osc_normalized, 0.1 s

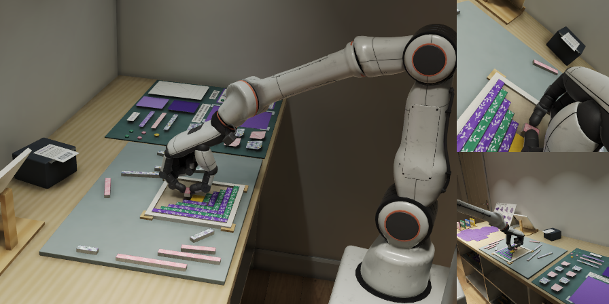R 577 -9 35, -1 -2 -100, 99 11 -1, 1, tips 24 49 155, 26 79 157, 9 64 89, -14 61 80, -31 59 72. Base. Camera 101 1226 782, 26 -86 -43, -95 -32 6

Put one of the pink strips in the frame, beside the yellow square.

[0.000, 0.000, 0.000, 0.000, 0.000, 0.000, 1.00, 0.000, 0.000, 0.000, 0.000, 0.000, 0.000, 0.000, 0.000, 0.000, 0.000, 0.000, 0.000, 0.000, 0.000, 0.000, 0.000, 0.000, 0.000]
